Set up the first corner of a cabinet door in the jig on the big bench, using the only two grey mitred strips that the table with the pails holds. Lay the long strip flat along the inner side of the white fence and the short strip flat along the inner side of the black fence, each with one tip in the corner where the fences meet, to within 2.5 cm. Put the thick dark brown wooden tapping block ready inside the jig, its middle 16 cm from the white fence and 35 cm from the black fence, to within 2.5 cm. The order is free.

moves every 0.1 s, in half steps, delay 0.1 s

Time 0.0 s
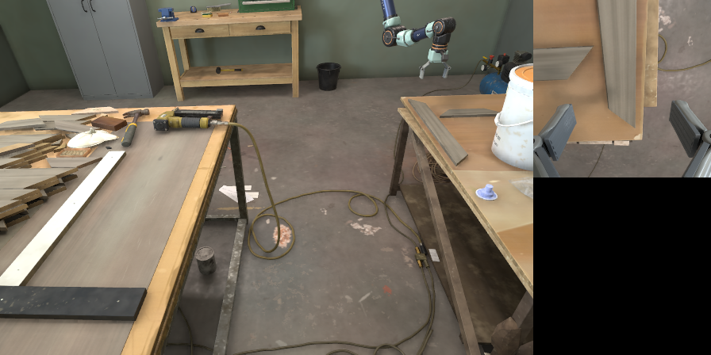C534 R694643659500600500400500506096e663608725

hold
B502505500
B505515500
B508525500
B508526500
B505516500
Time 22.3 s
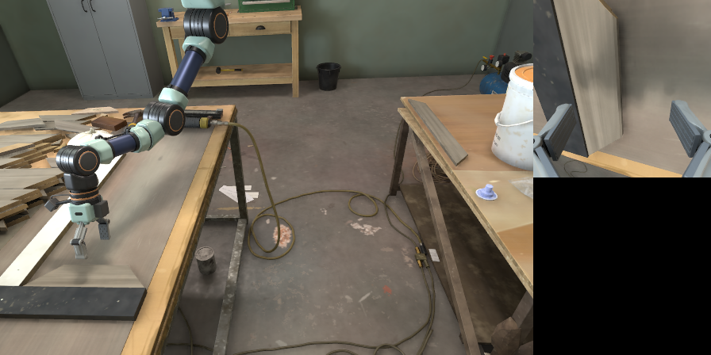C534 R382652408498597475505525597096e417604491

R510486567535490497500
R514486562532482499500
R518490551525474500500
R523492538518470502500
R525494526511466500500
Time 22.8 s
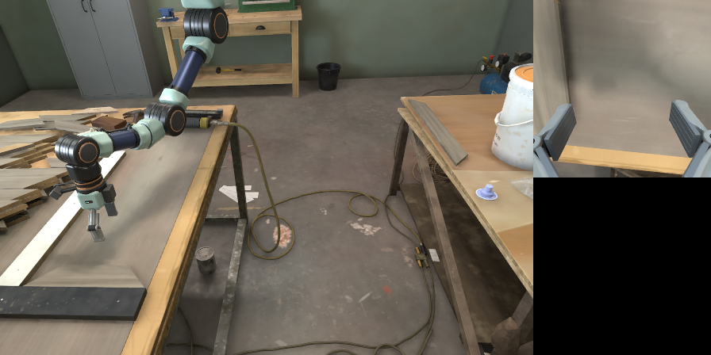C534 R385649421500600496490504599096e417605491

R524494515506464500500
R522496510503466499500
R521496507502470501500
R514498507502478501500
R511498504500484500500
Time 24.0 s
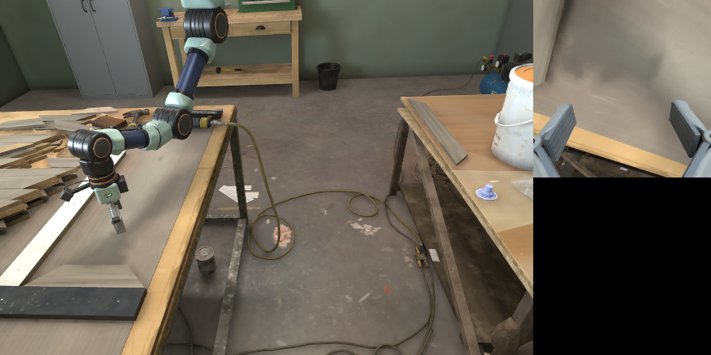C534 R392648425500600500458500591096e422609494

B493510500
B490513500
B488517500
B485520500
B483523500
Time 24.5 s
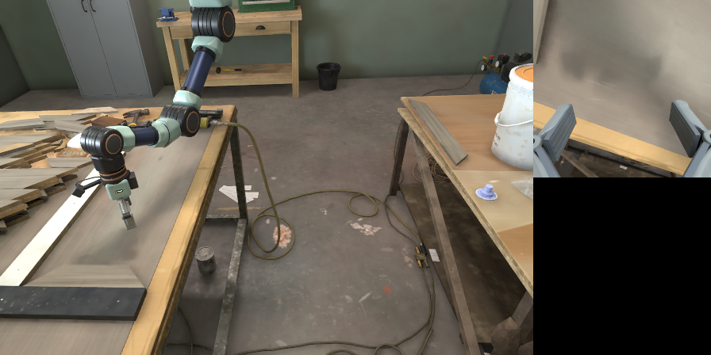C534 R400648430500600500458500591096e429609499

B481526500
B479529500
B476532500
R502500501 B474535500
B472538500
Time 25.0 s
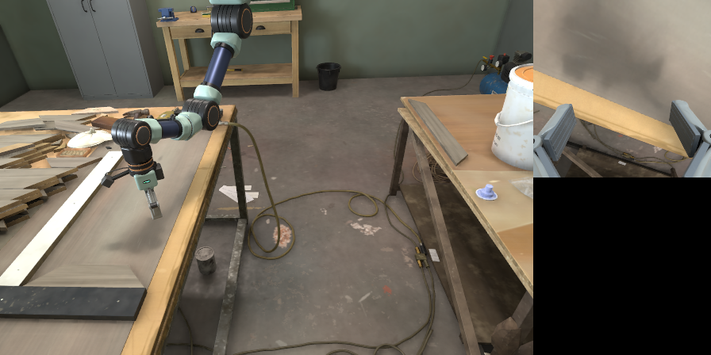C534 R416648441500600500458500591096e446609509

B470541501
B469543501
B467545500
B465548500
B463550500
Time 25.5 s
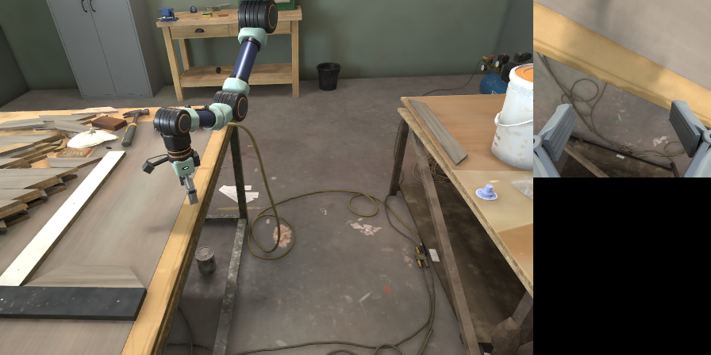C534 R440648456500600500458500591096e469609524

B461553500
B460554500
B459555500
B459556500
B457559500
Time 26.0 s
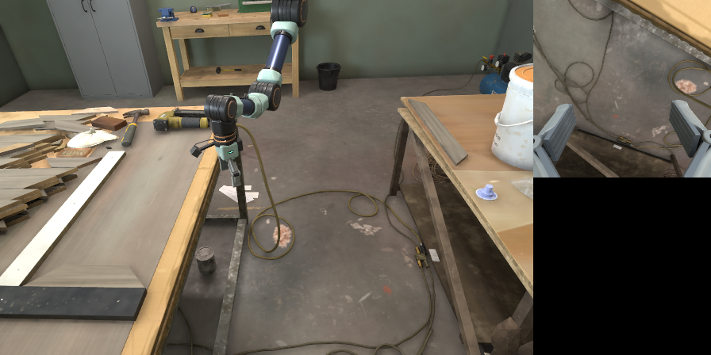C534 R470648475500600500458500591096e499609543

B456560501
B456560501
B454562500
B454563500
B454563500
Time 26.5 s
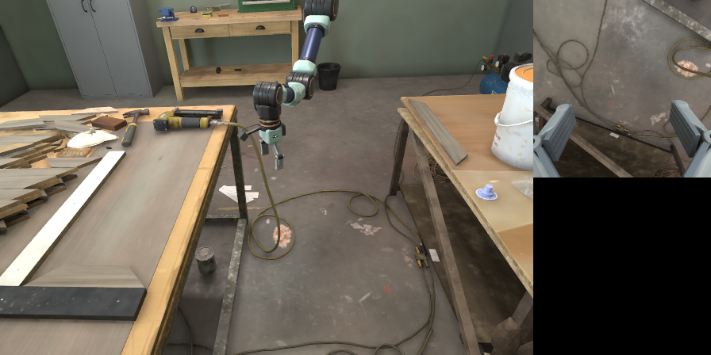C534 R501648495500600500458500591096e526609561

B454562500
B454562500
B452565501
B453564501
B453564500
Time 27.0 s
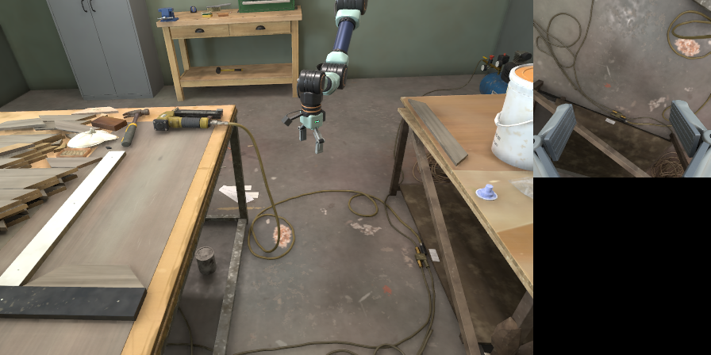C534 R539648519500600500457500590096e568609588

B455562500
B454562500
B454562500
B456559500
B457558501
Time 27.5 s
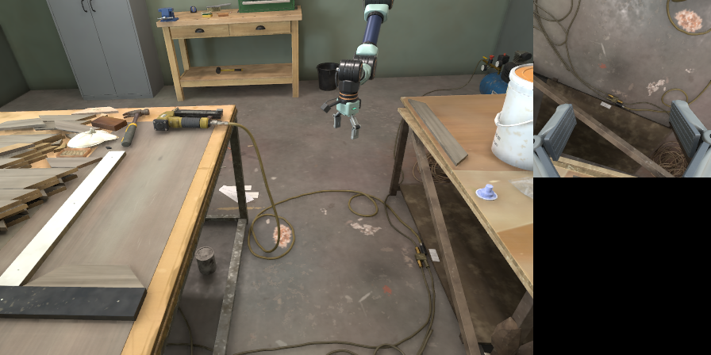C534 R572648541500600500457500590096e601609610

B458557501
B460555500
B460555500
B462552500
B464550500
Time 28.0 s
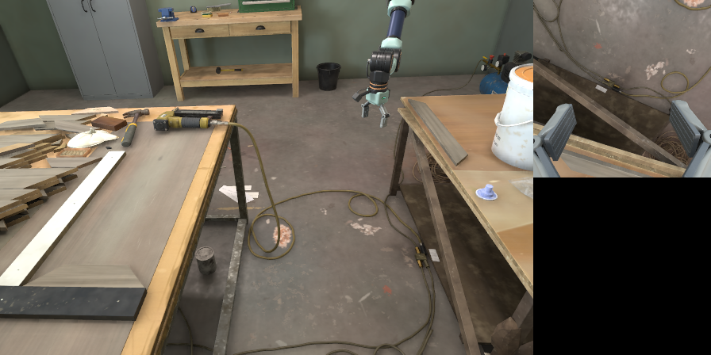C534 R603648561500600500457500590096e632609629

B465548500
B466546500
B468543500
B469541500
B472537501
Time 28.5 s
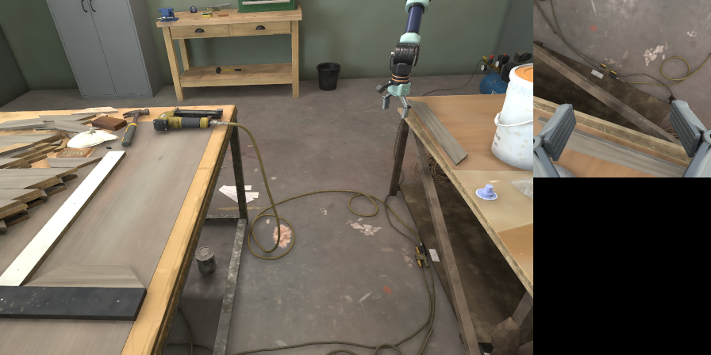C534 R628648577500600500457500590096e656609645

B475535501
B476533500
B479529500
B481526500
B483523500
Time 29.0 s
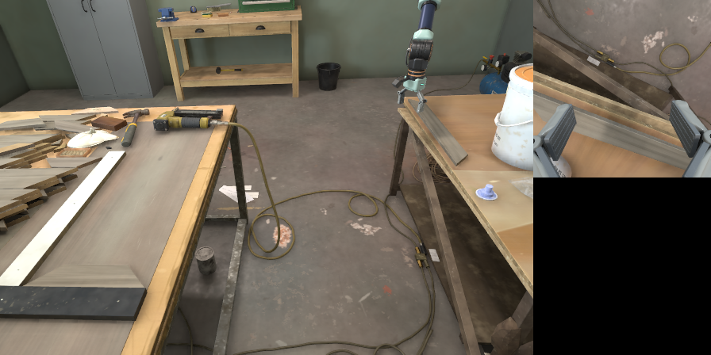C534 R644648587500600500457500590096e671609655

B485520500
B488517500
B490513500
B493510500
B495507500
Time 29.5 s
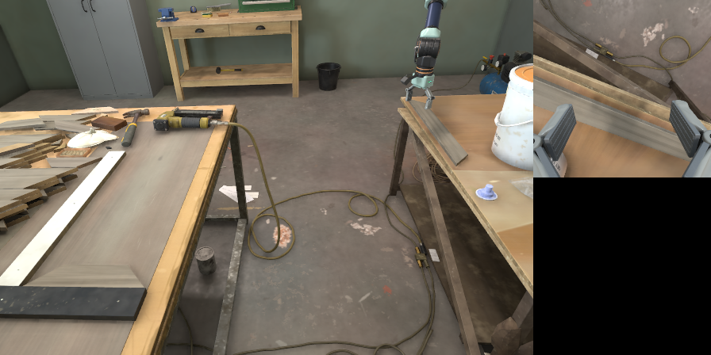C534 R654648594500600500457500590096e682609662

hold
hold
hold
hold
hold
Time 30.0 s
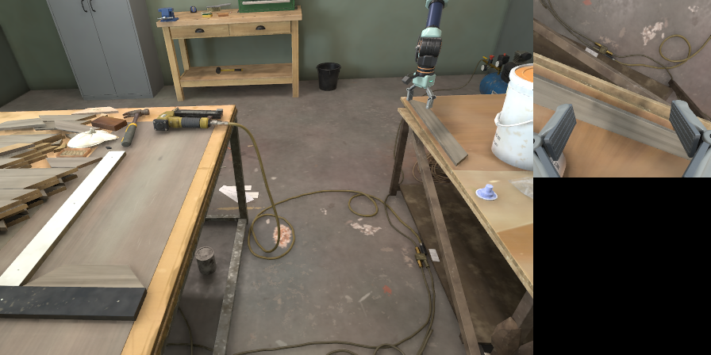C534 R654648594500600500457500590096e683609662

hold
R509506505500494500500
R519512513500486500500
R531522521500476500500
R538528526500468500500
R544534532500464500500
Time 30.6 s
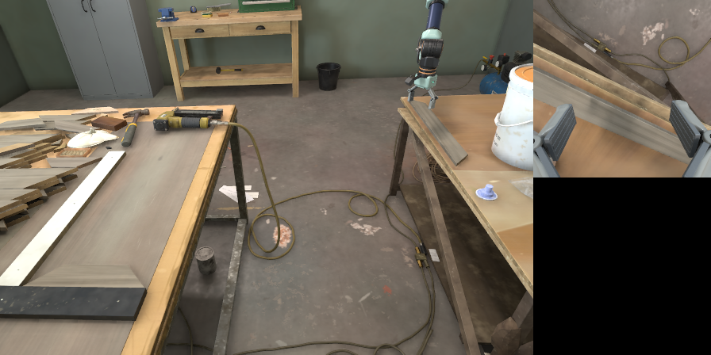C534 R659651597500600500446500584096e687615667

R546534533500464500500
R548534534502462501500
R549534534503462499500
R549534536501462498500
R545532535500462500500
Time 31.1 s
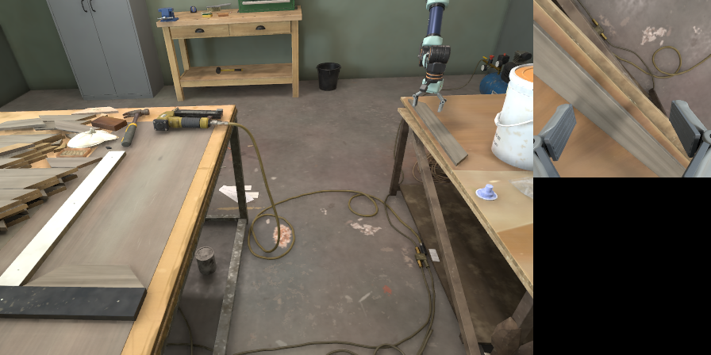C534 R671660606500600500421500561096e694625677

R548532534500462500500
R549534534501462498500
R547532536501462498500
R545532535500462500500
R545530535500464500500
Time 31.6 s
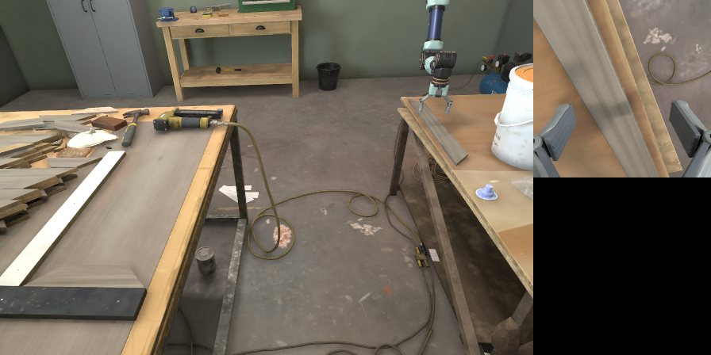C534 R684668615500600500405500530096e701632688

R542528532502468501500
R532522524502474501500
R520514516501482498500
R510506508
hold
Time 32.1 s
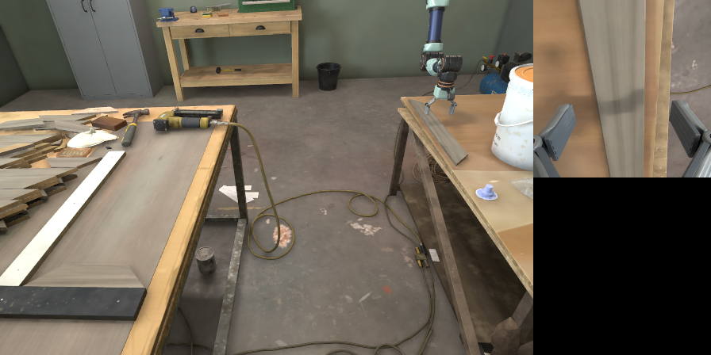C534 R692674622500600500400500506096e704635695

R500500500500500500500
hold
R500504500
R500520500
R502538501
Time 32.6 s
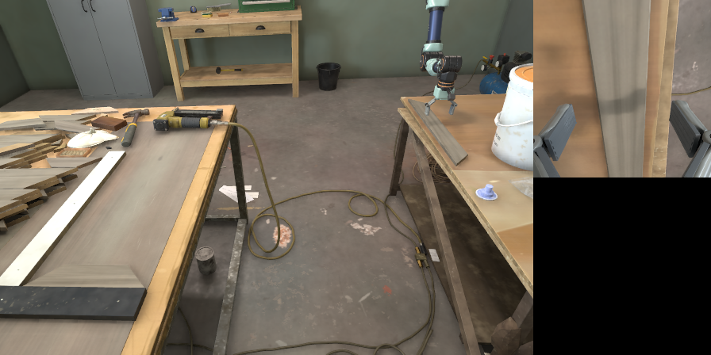C534 R692675622500600500400500506096e704635695

R502552501
R502558501
R500550500
R500536500
R500518500
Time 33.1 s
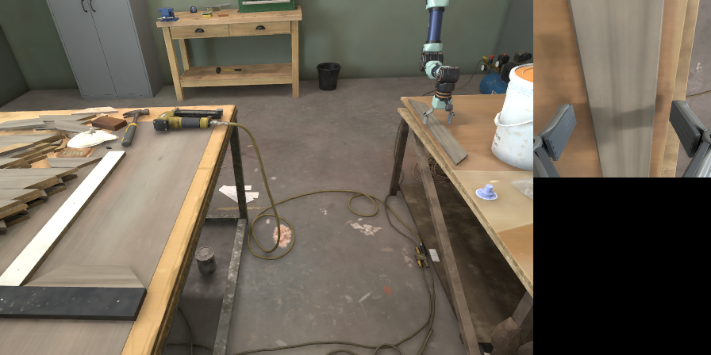C534 R693688622500600500400500506096e705635697

hold
hold
hold
R500500500500500500460
R500500500500500500460
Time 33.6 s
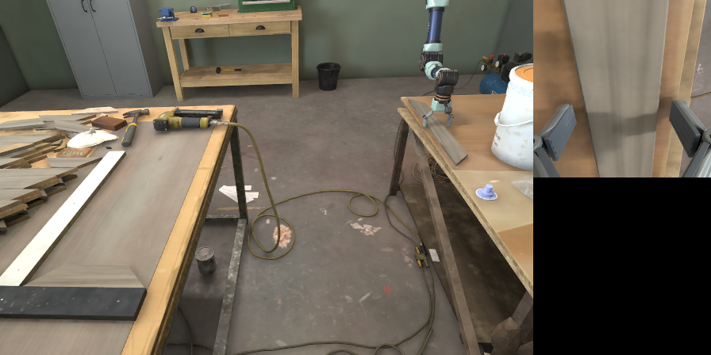C534 R693689622500600500400500506096e705635697

R500500500500500500460
R500500500500500500460
R500500500500500500460
R498500499500500500490
R498498499500500500490
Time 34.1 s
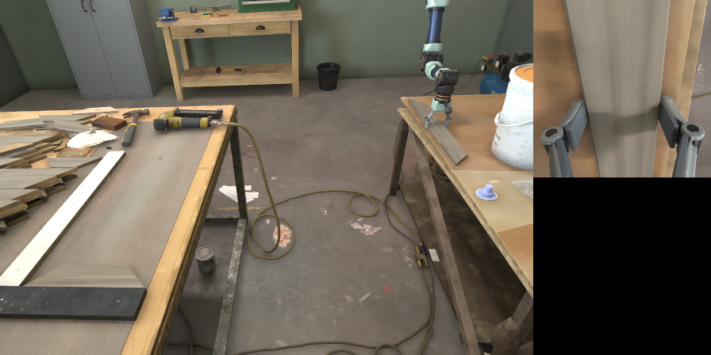C534 R693689622500600500400500506073e705635697

R498484499500500500490
R498462499
R497436497
R492420493
R464422477
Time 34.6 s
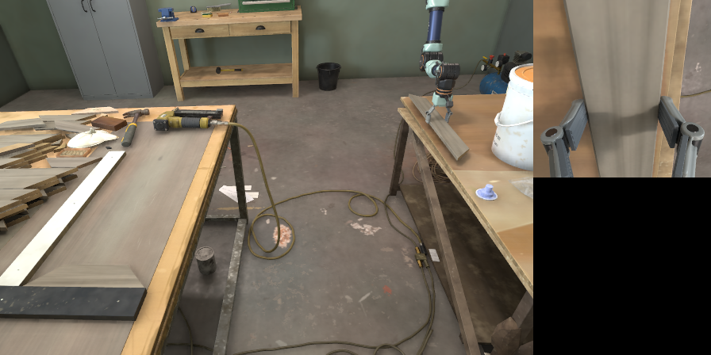C534 R692678622501600500400501506073e704635696

R435434462499502502500
R413446457499504502500
R409452464
R409454470
R408452472497504501500
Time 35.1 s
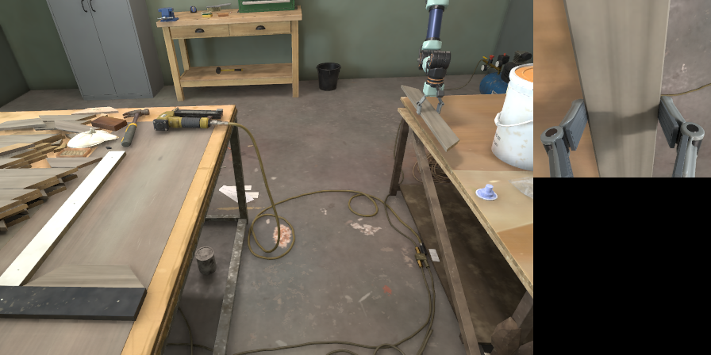C534 R674666614501600501400500507073e697629684

R407450469
R406448471
R406448471499502502500
R408448472499504502500
R412450473
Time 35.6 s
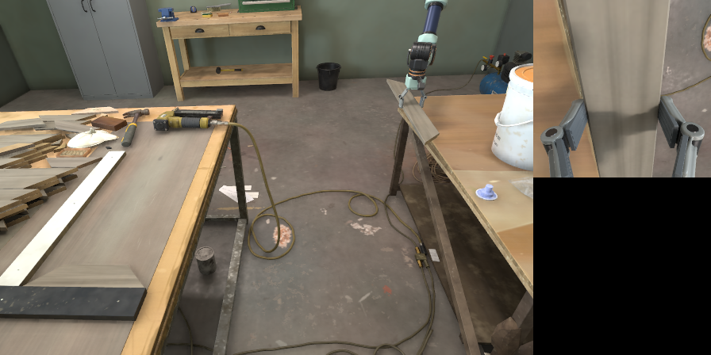C534 R647652606501600501400501510073e681615670

R421454477497502501500
R438466483
R460476488
R481486493499502502500
hold
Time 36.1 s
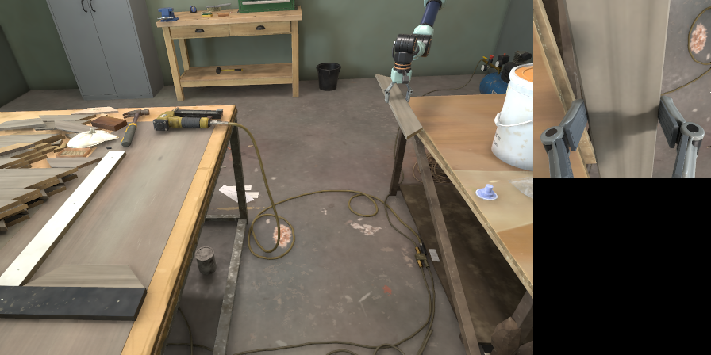C534 R633645602500600500401500511073e672605665

hold
hold
hold
B501498500
B503495500
B506491500
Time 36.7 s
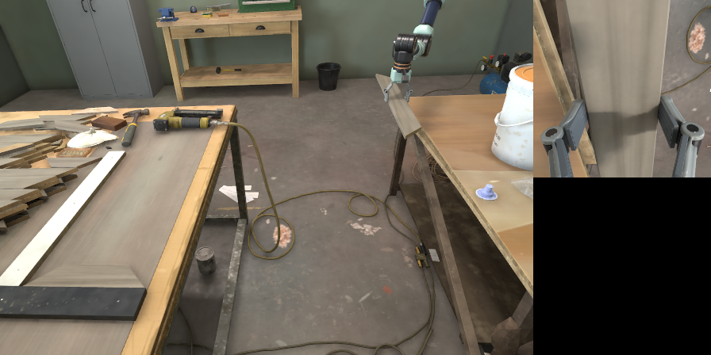C534 R633645602500600500401500511073e672605665

B508487500
B510483500
R496496499 B512479500
B514476499
B517472499
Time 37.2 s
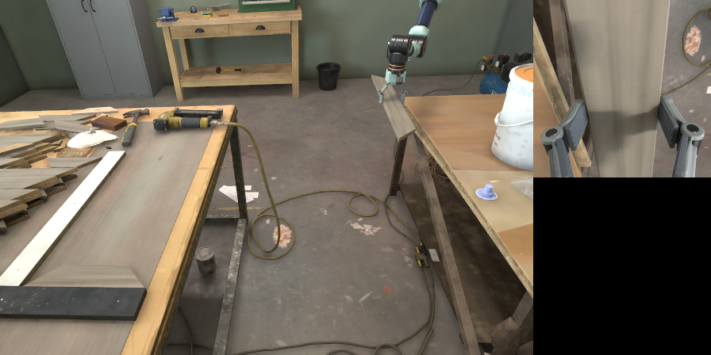C534 R624645597500600500401500511073e662605659

B518469500
B520465500
B522462500
B525459499
B526457499
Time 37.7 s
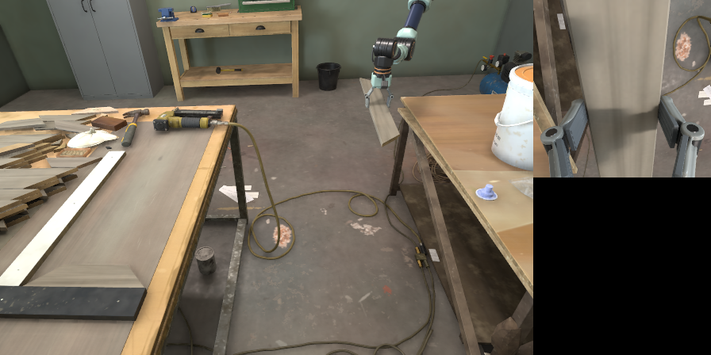C534 R605645588500600500401500511073e642605650

B528453499
B529451500
B530448500
B532445499
B533443499
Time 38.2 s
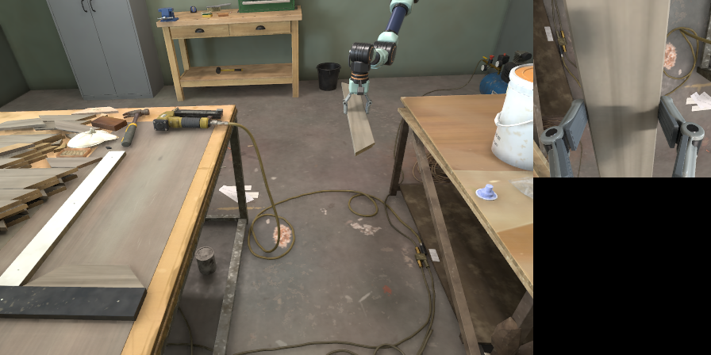C534 R582645576500600500401500512073e621605639

B535441499
B536439500
B536439499
B537438499
B538436499
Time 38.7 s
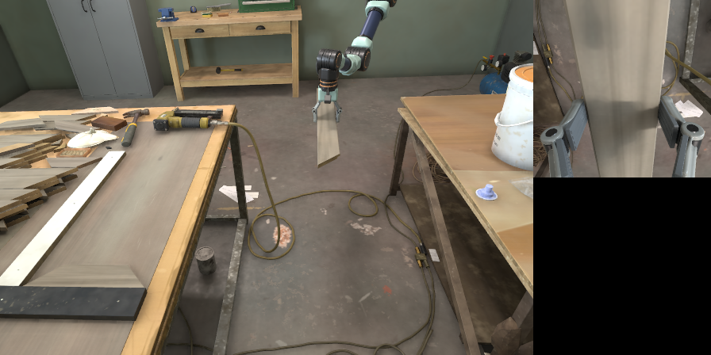C534 R546645558500600500401500512073e581605619

B538435499
B539433499
B540432499
B540432500
B540433500
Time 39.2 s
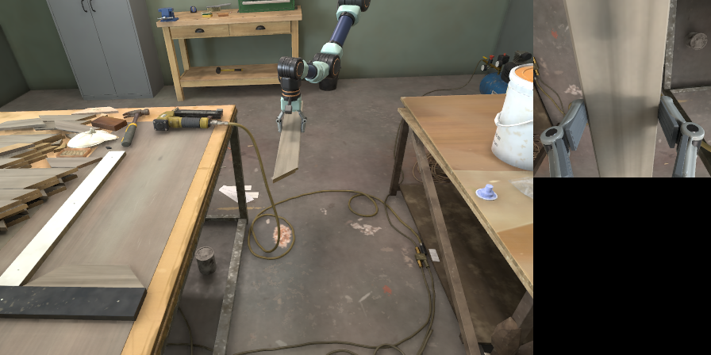C534 R513645542500600500401500512073e552605604

B540432499
B540432499
B540432499
B539435499
B538436499
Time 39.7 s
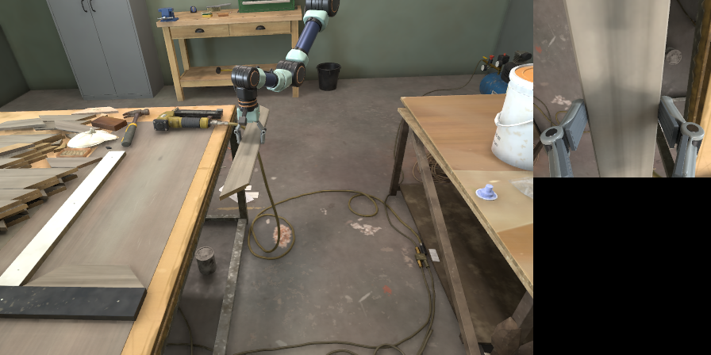C534 R472645522500600500401500512073e508605582

B537437499
B537437499
B537438499
B535441500
B533443500
